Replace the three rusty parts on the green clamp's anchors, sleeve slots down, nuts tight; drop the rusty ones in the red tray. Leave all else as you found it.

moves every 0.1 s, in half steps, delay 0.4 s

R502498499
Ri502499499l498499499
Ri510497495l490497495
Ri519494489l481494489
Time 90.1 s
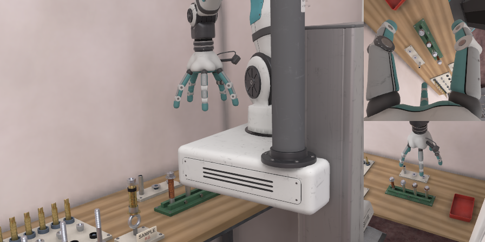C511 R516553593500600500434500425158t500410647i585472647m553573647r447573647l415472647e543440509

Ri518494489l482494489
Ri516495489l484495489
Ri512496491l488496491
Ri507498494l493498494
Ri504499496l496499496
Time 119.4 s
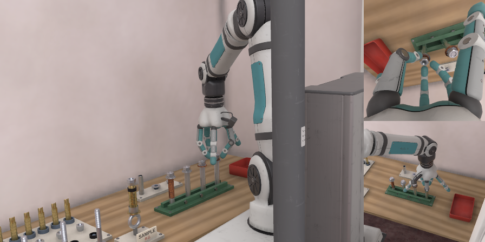C511 R522595598500600501415500553025t500479646i608465634m513517647r488517646l393465634e545492507

R502500499498608501500
R502498499500606500500
R500498500500606500500
R502498499501606502500
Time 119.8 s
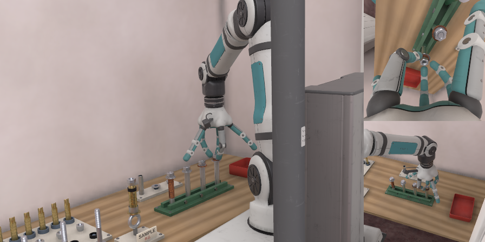C511 R522595598500600501479499598026t500479646i609465632m513517647r487517646l388463629e545492507

R502500499501606502500
R502500499500606500500
R500498500498608501500
R500498500501608502500
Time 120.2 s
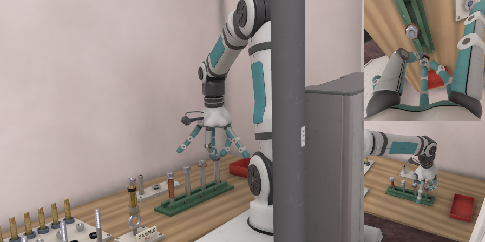C511 R522595598500600500556500583026t500479646i609465633m513517647r487517646l388463629e545492507

R502498499501606502500
R502498499500606500500
R502500499500608500500
R502500499500606500500t500503500m497497499r502498500
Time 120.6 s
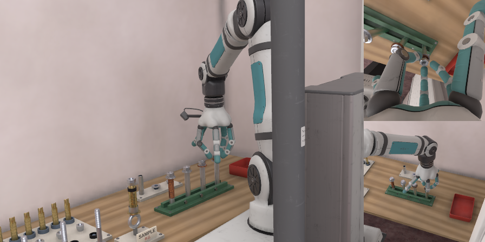C511 R522595598500600500598500518026t500479646i609465633m513517647r487517646l388463629e545492507

R502498499501606502500t500505500m496495499r503497500
R500498500501590502500r503497500
R502498499500550500500t500505500m497496500r503496500
Rt500501499m498499499r501498499
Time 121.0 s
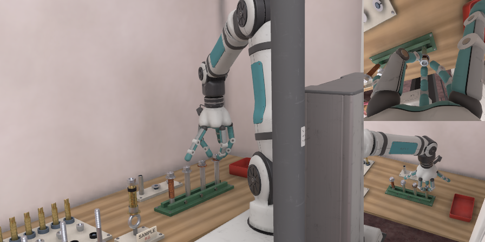C511 R522595598500600501581500442026t500479646i609465633m513517647r487517646l388463629e545492507

R500500500t500505497i502499498m496496497r503495497l503501503
Rt500508495i498500501m494494495r505493495l506502505
Ri495501504
R500498500500498500500i495502504l506502505
